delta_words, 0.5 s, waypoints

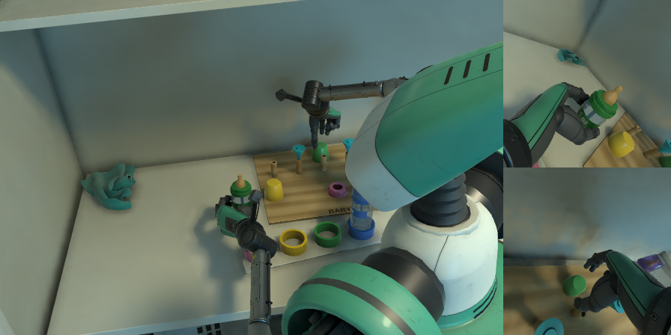R 156 797 1274, -1 100 1, 46 -1 89, 64, tips 15 7 124, 24 86 125, 6 87 125, -10 41 66, -21 39 60. L -81 815 1001, 25 33 91, 96 -1 -27, 45, tips 16 -12 124, 25 -71 125, 7 -73 125, -10 -43 56, -22 -42 51. Base. Camera 883, -4 57 82, 100 6 0

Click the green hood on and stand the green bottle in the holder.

R left 1 down 20 away 4 tipaway 0 open 1t500500500i500500500r500500500l500500500 L left 1 down 7 tipaway 0 close 15t500453485i497521494m499523491r500500500l500500500 B500500500
